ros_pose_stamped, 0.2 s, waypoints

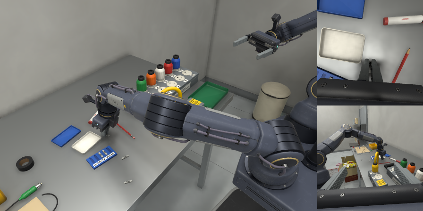R 356 -96 294, 18 98 -12, 98 -17 7, 110. L 599 458 22, 25 9 -96, 36 -93 0, 5. Camera -34 728 674, 58 -52 -62, -67 -74 0
right_pose: {position: {x: 0.3560, y: -0.0960, z: 0.2945}, orientation: {x: -0.557, y: -0.500, z: -0.524, w: 0.406}}
right_gripper: {position: 0.1100}
left_pose: {position: {x: 0.5991, y: 0.4575, z: 0.0215}, orientation: {x: -0.975, y: -0.179, z: -0.133, w: 0.024}}
left_gripper: {position: 0.0048}

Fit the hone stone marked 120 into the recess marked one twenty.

right_pose: {position: {x: 0.3558, y: -0.0959, z: 0.2943}, orientation: {x: -0.557, y: -0.500, z: -0.524, w: 0.406}}
left_pose: {position: {x: 0.5940, y: 0.4635, z: 0.0384}, orientation: {x: -0.976, y: -0.170, z: -0.133, w: 0.023}}
left_gripper: {position: 0.0064}
